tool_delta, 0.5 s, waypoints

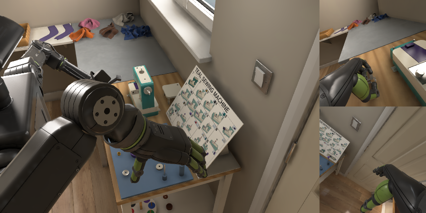R 6 419 314, 0 100 0, 96 0 29, 96, tips 15 -12 123, 21 106 124, 4 106 125, -13 107 122, -28 104 102. L -259 922 1172, 32 94 14, 35 2 -94, 14, tips 17 -26 107, 18 -67 109, 6 -43 67, -10 -41 59, -22 -40 53. Base. Camera 930, -1 64 77, 100 1 0

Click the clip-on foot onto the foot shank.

R500500500 L508501485499502500499t500499499i499500499m500500507r500500505l501501505 B500500500
